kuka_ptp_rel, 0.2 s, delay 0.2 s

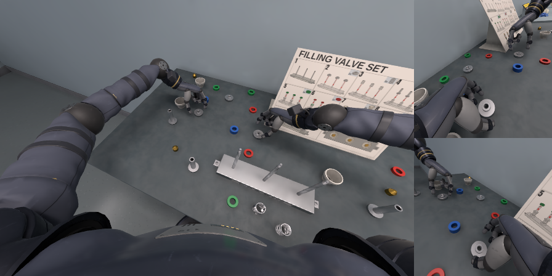R joints 104 69 -124 121 66 -26 63, 484 -195 46, -8 44 -89, 99 17 0, 36, tips 15 11 124, 15 82 125, 6 43 74, -10 40 66, -22 39 60. L joints 70 27 -70 61 110 -69 -28, 596 74 30, -39 -23 -89, -50 87 0, 37, tips 15 -11 125, 15 -82 125, 6 -44 74, -10 -40 66, -22 -39 60. Torso joints 685. Base. Camera 121 4 504, 55 3 -83, 6 -100 0

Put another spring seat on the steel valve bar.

R: GRIP(36.2)
L: PTP_REL {A1 -0.43, A2 -0.14, A3 0.03, A4 -0.29, A5 -0.12, A6 0.23, A7 -0.40}
